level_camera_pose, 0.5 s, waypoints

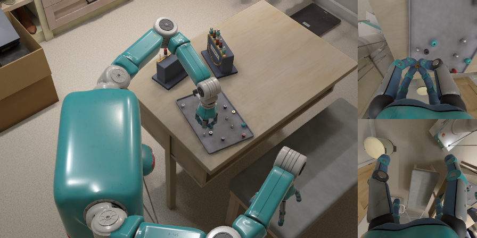R 304 1213 640, 0 100 0, -8 0 100, 126, tips 0 -73 123, 72 0 123, 0 72 123, -72 0 123. L 122 1423 1091, 0 100 0, 27 0 96, 9, tips 0 11 123, 11 0 123, 0 -11 123, -11 0 123. Base. Camera 1514, 1 79 62, 100 -1 0
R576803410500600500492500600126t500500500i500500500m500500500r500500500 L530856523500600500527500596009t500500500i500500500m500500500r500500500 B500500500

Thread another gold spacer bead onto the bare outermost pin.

L515842548500600500519500598000t500494497i492500496m500508496r508501496
